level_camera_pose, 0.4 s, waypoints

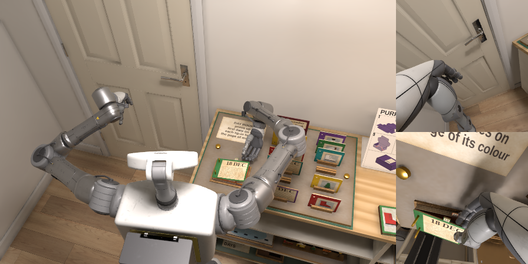R 133 1437 1004, -54 11 -83, 25 97 -3, 17, tips 16 34 134, 25 67 135, 6 68 135, -11 68 131. L -412 1233 1128, 0 100 0, -15 0 -99, 104, tips 9 10 133, 25 -112 135, 7 -113 135, -11 -113 131. Base. Camera 1523, -5 78 63, 100 6 0
R533859501446511417525597497017t500500500i500500500m500500500r500500500 L397808532500600500485500401104t500500500i500500500m500500500r500500500 B500500500

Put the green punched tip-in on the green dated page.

R539835508450538422530592526017i500499500
